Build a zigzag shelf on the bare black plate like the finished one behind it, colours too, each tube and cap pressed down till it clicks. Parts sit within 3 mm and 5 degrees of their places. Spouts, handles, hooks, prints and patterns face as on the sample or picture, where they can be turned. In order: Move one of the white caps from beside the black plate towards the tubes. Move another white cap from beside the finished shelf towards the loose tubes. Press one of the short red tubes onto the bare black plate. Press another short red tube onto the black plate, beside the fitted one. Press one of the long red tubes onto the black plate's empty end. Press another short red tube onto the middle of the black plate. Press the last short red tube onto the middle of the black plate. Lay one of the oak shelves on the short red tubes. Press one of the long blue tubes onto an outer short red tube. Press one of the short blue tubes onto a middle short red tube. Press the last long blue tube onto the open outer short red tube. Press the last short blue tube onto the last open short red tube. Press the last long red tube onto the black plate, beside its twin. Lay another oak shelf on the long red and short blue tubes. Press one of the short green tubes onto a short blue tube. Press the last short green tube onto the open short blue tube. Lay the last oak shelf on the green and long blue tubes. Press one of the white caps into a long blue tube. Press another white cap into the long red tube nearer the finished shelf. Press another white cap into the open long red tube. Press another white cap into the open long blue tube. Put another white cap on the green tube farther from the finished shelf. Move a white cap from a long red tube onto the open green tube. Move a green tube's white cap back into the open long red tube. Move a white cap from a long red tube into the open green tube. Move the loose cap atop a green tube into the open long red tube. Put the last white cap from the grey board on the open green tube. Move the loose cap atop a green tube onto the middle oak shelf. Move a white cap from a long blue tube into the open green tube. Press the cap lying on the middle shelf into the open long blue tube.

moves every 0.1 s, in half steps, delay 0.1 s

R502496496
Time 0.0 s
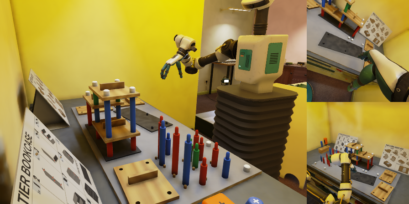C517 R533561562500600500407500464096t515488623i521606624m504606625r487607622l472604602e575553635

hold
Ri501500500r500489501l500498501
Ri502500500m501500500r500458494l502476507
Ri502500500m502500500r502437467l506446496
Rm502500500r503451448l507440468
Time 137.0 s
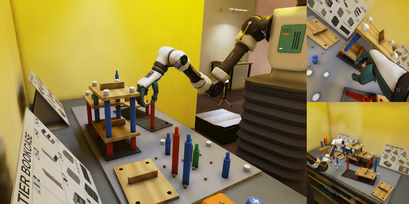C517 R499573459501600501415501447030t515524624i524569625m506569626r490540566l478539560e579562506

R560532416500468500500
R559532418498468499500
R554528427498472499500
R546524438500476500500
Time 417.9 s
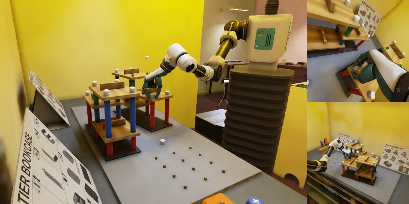C517 R502569486500600500406500533021t515528624i524564626m507566625r490540566l478539559e582547529

Ri500494500
Rt500505500i500498500m500495500
Rt500500499m500498500
Rt501514496i498492497m499495498r500500499
Rt503527489i497485494m499489494r500500497l501501498
Rt504536483i496480491m499484491
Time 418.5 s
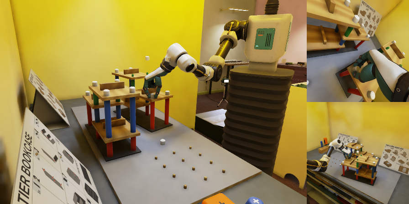C517 R502569486500600500406500533014t515532624i524560626m506562625r490540566l478539559e582547529

Rt504534484i496481492r500500497l501501497
Ri497481492r500500497
Rm499485493l500500498
Rt503533484r500500497l500500498
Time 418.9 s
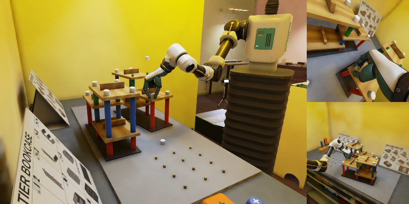C517 R502569485500600500406500533011t516534624i523559625m506561624r490540562l479540556e582547529

hold
R504496502500500500500i495485494m501483492r500501497l500501498
R503496504
Rm500482491r500501498l500501498
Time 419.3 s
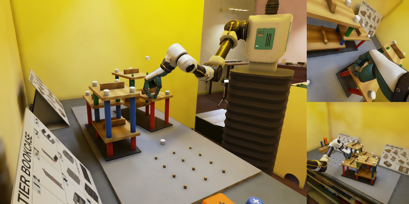C517 R503569485500600500406500533008t515535623i525556625m505562625r490540559l478540554e582547529

R503496506496500500500
R503496506486500502500
R504494509478500502500t505532485i497485493r500501499l500501499
R503494511475500500500
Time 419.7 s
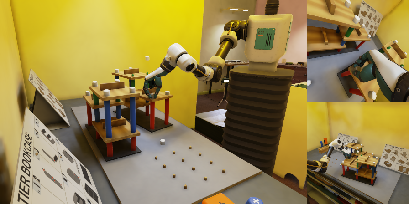C517 R502569485499600495405501532009t514535623i523556625m505562625r490541557l478541552e582549530

R503494511474502502500
R505492512474502502500m500484492r500501499
R506492510474500502500
R503496511475500500500i497487494m500483492
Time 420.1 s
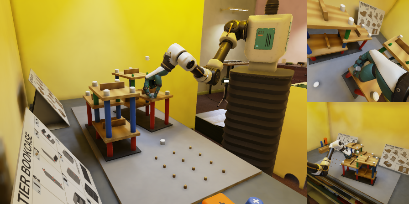C517 R502569485498597477405505532007t517535624i524555624m505561624r490542556l478542551e583554538

R503500508478500500500
R503500508481502501500t498529485
R503500506488502501500
R504500505496500500500
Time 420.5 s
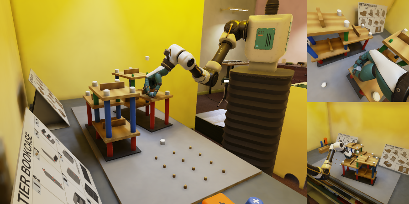C517 R502568486497592461405510531005t520537623i523554624m505561624r490543556l478542551e582558545

Rt496528486m501482491
hold
hold
R504496502510500498500t495526488i498490496m498485494
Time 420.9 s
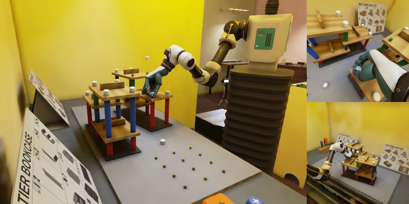C517 R502568486497591459405510531006t519537623i524554624m508562624r490543556l478542551e582558546

R503492499519500499500t495524489i498492497m497486494
R502488496526500498500t495522491i498494498
R502486496530500498500t497520491i498496498m499483492
R502482496533500497500t498518493i499496499
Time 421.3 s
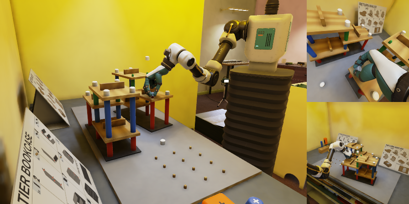C517 R503567486498595470405508531006t515537623i523553624m506564626r490543556l478542551e582555541

R503482495535500498500i499497499
R504482493532500499500i500498499m498484493
R504486493525500500500i500499499m498483492
R502490496514500498500
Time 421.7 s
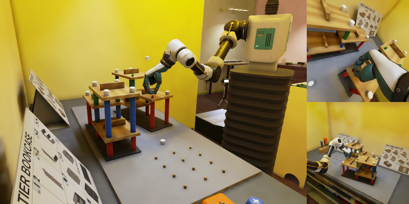C517 R502565486500600493406502533007t513536623i523552624m507564626r490543556l478542551e581548530

Rt500511496i500503501m499486493r499501500
hold
R504496502m499486494
hold
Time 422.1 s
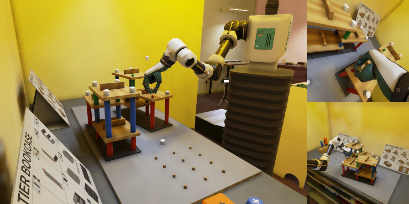C517 R502564485500600500405500533008t514535623i523554624m506564625r490543556l478542551e581546528

hold
R505498496504500509500t499511496m500488495
R506500492510500516500t499510497m500489495
R508502489510500519500t499509497
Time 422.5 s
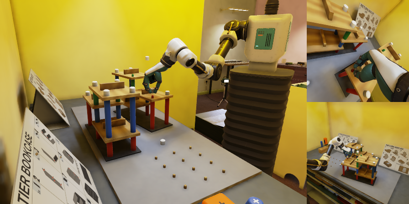C517 R502564485498600501406498533009t514535623i523555624m506564625r489543556l478542551e582546527

R507500488510500516500i500502501
R505502494506500510500t500509498
R503504499
R501506503t499506498m500492497
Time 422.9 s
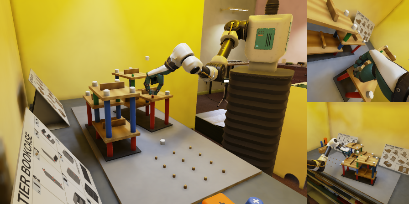C517 R503565483487599508406485532010t514534624i523556625m506563625r489543556l478542551e586547526

R501510503t499505498m500494498
R504512502r500500501l501499500
R504512500i500498499m499495499l501499501
Rt500505499
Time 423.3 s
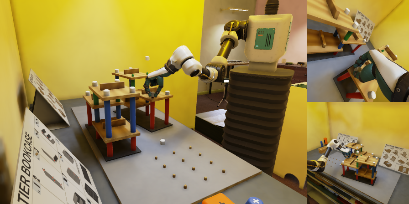C517 R502568484487599508407485532012t514533624i523556625m507563625r489543556l478542551e586548526

hold
Rm500493497
hold
Rm500494498
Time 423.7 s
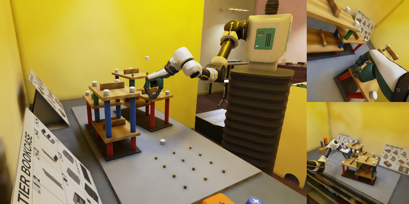C517 R502569484487599508406485532011t514533624i523555624m506563625r490543557l478541552e586548527

R504498500t500501500m500498500
Rt500499500i500501500m500501500
Rt500497500i500504500m500503500
Rt500494500i500506500m500505500
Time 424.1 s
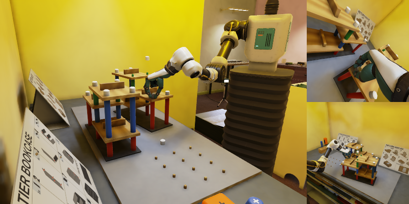C517 R503569484487599507406485532011t514533624i523555624m506565626r490543557l478541552e587549527

Rt501491500i500512500m500507499r500500502l500500502
R502496501t501490501i500510501r500497504l500500503
R501494503t502492500m500501500r500499503l500499504
R503492504497500496500t501498500m500498500r501497504l501498505
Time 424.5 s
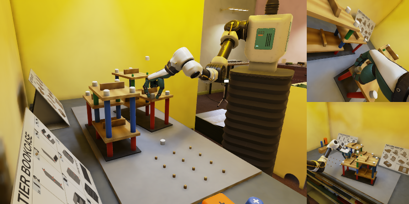C517 R503569483487599508406485532029t514525624i523566625m506572625r490542559l478541554e587549527

R502492505497500494500t500502500i500501500r501498504
R502492505495500493500l501499503
R502492505495500493500r500500502
R503492506495500493500
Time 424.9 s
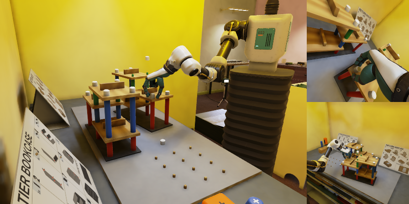C517 R503568484491599505406490532030t515524624i523569625m506570625r491539564l479539559e585548527

R503492506495500493500r499501501
R502492505495500493500t500505500i500496500m500496500r499501501
R502492505497500494500
R503494504497500494500t500505500i500496500m500496500
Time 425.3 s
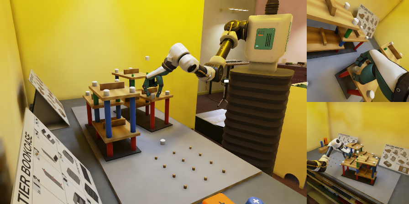C517 R503568485497600501406496533028t515525624i523568625m506569625r490540565l479539559e583548528

R504496502t500504500i500496500m500496500
Rt500504500i500496500m500496500
Rt500504500i500496500m500496500
Rt500499500i500501500m500496500
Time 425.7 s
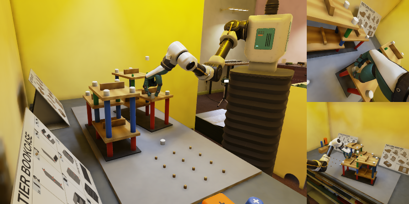C517 R503567486500600500406500533017t515531625i523563625m506563625r490540566l479539559e582547529

Rt500506498i500498499m500498499
Rt501516495i499493498m500495497r500500498l500500498
Rt502519494i499491498m500493497r500500497
Rm499492497l501500497
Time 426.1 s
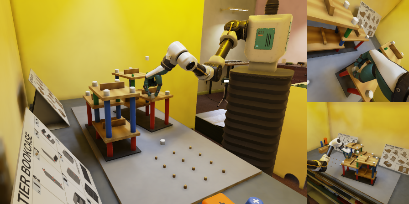C517 R503567486500600500406500533014t515533624i524562625m506562625r490540565l479539559e582547529

Ri498491497m499491497r500500497
Rt502517494i498490496r500500497l501501498
Rl500500498
Rt502518493m500491496r500500497l500500498
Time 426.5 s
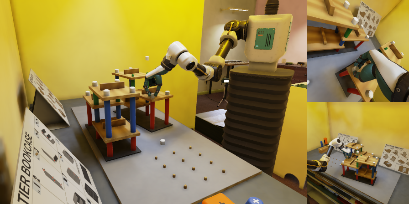C517 R503567486499600500406500533013t515533624i523561625m506562625r490540561l479540556e582547529

R502494501t502519493l500500498
R502486501r500501497l500501498
R504474502t502520493i498490497l500501498
R500460504i498489497m500490496
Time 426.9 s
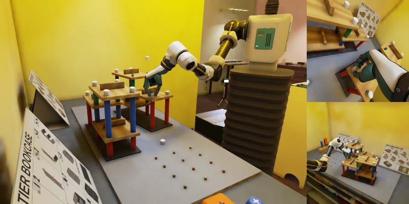C517 R503567486500600500406500533013t515534624i524561625m506562625r490540558l478540553e582547529

R494448511t502521492r500501499l500501499
R478440529500502500500m500490495l500501499
R462440550t502522492i498488496r500501499
R448444565500502500500r500502499
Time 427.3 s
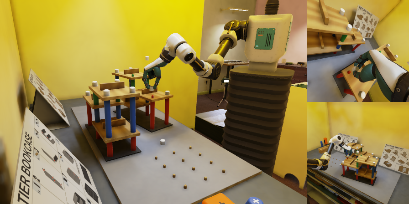C517 R500557488500600500406500533013t515534624i523561626m506562625r490541557l478541552e579544528

R443452574500502500500t502523491m499489495
R441454578i498488495
R444456577501502503500
R450466569500504504500
